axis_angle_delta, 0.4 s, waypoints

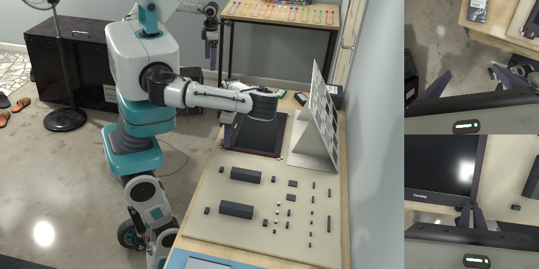R 333 -132 37, 0 0 -100, -57 -82 0, 10. L 452 382 149, 0 0 -100, -17 -98 0, 128. Base. Camera -222 -1318 1003, 29 76 -58, 94 -34 1

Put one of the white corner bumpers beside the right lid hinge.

right position: 0.0 0.0 -0.2; rotation: -0.86 0.50 -0.06 0.1; gripper: 1.4
left position: 0.0 0.0 0.0
